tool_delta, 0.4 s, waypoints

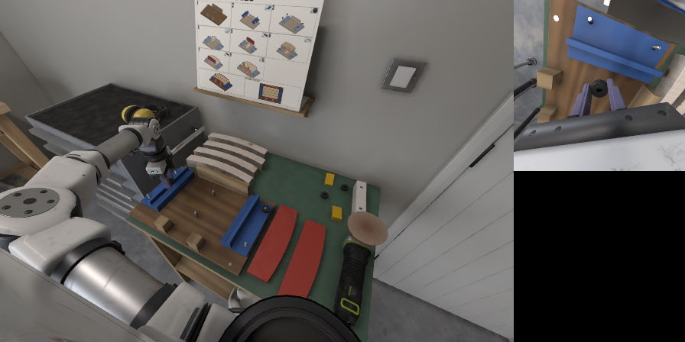R -319 543 490, 0 100 0, -9 0 100, 28. Base. Head 22 45. Camera 663, 0 71 71, 100 0 0

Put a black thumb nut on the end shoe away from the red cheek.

R596507513500500479472 B500500500 E500500
